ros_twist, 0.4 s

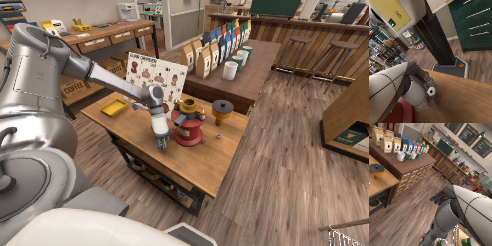R 406 -388 444, 0 0 -100, 100 0 0, 104, tips 9 -10 133, 25 112 135, 7 113 135, -11 113 131. L 427 300 20, -1 1 -100, 70 72 0, 17, tips 16 -35 134, 26 -68 135, 6 -67 135, -11 -47 60. Base. Head 25 45. Camera 128 34 546, 64 29 -71, 42 -91 0

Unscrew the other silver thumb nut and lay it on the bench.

right_twist: {linear: {x: 0.000, y: 0.000, z: 0.000}, angular: {x: 0.00, y: 0.00, z: 0.00}}
right_gripper: {position: 0.104}
right_thumb: {thumb_x: 0.000, thumb_y: 0.000, thumb_z: 0.000}
right_index: {index_x: 0.000, index_y: 0.000, index_z: 0.000}
right_middle: {middle_x: 0.000, middle_y: 0.000, middle_z: 0.000}
right_ring: {ring_x: 0.000, ring_y: 0.000, ring_z: 0.000}
left_twist: {linear: {x: 0.000, y: 0.000, z: -0.005}, angular: {x: 0.00, y: 0.00, z: 0.00}}
left_gripper: {position: 0.002}
left_thumb: {thumb_x: -0.001, thumb_y: 0.012, thumb_z: 0.006}
left_index: {index_x: 0.000, index_y: -0.005, index_z: 0.002}
left_middle: {middle_x: -0.001, middle_y: -0.005, middle_z: 0.001}
left_ring: {ring_x: 0.000, ring_y: 0.000, ring_z: 0.000}
cmd_vel: {linear: {x: 0.000, y: 0.000}, angular: {z: 0.000}}
head: {pan: 0.00, tilt: 0.00}
